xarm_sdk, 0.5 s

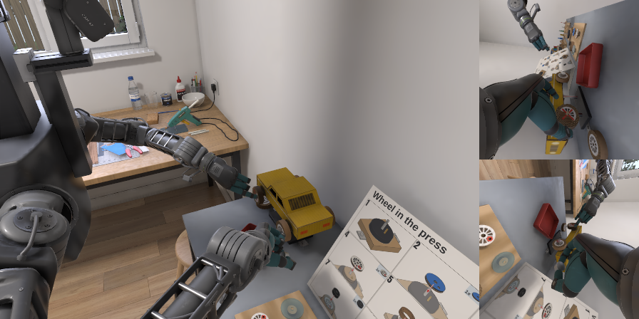R 486 -301 155, 77 -11 -62, 1 98 -17, 5, tips 17 32 106, 19 60 108, 6 45 63, -10 43 56. L 518 14 103, 77 -16 -62, 0 97 -26, 49, tips 15 -3 125, 15 -90 126, 6 -44 74, -10 -40 66. Camera 247 -713 692, 28 81 -52, 93 -35 -5
right.set_servo_cartesian([485.8, -300.8, 155.2, -164.5, 49.7, -168.4])
right.set_gripper_position(46)
right.move_thumb(17.4, 32.3, 106.4)
right.move_index(19.0, 60.4, 107.6)
right.move_middle(6.4, 44.6, 62.9)
right.move_ring(-10.0, 42.8, 55.5)
left.set_servo_cartesian([518.4, 14.3, 103.3, -157.7, 47.8, -163.1])
left.set_gripper_position(432)
left.move_thumb(15.4, -3.1, 124.8)
left.move_index(15.1, -90.0, 125.6)
left.move_middle(5.9, -43.7, 73.9)
left.move_ring(-9.7, -40.2, 65.9)

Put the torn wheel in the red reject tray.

right.set_servo_cartesian([485.7, -300.6, 154.8, -164.4, 49.7, -168.4])
right.set_gripper_position(0)
right.move_thumb(17.9, 37.6, 104.0)
right.move_index(19.8, 51.9, 103.1)
right.move_middle(6.4, 44.6, 62.8)
right.move_ring(-10.0, 42.4, 55.7)
left.set_servo_cartesian([542.4, 7.9, 84.7, -157.6, 47.9, -163.1])
left.set_gripper_position(429)
left.move_thumb(15.4, -3.2, 124.8)
left.move_index(15.1, -90.2, 125.6)
left.move_middle(5.9, -43.7, 74.0)
left.move_ring(-9.7, -40.2, 66.0)
